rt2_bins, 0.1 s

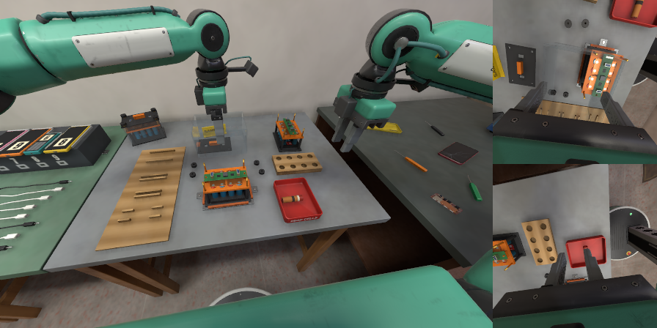R 429 -298 204, 0 0 -100, -100 0 0, 31. L 539 3 203, 1 0 -100, -100 0 -1, 94. Base. Head -8 45. Camera 136 -13 457, 70 -10 -71, -14 -99 0

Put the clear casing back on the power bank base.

0 128 128 128 128 128 128 183 113 128 127 128 128 128 52 128 128 128 128 128
